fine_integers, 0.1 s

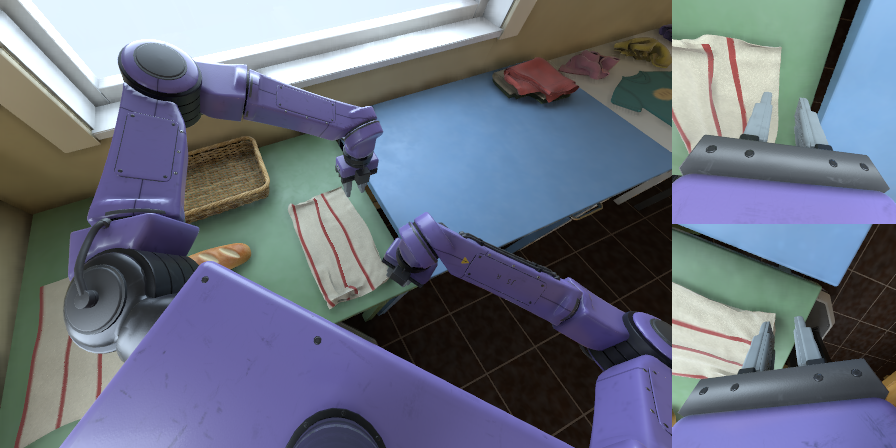R 329 -32 836, 0 0 -100, -20 -98 0, 28. L 506 163 852, 0 0 -100, 73 -68 0, 32. Base. Head 26 62. Camera 108 28 1425, 42 20 -88, 43 -90 0
32935,-3245,83555,31237,-3199,4,2818,50623,16327,85235,28819,12496,17,3184,0,0,0,4491,10806

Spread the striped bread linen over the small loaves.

33052,-2565,84419,31229,-3203,-15,2818,50606,16334,85238,28817,12495,14,3184,-3,0,0,4490,10804
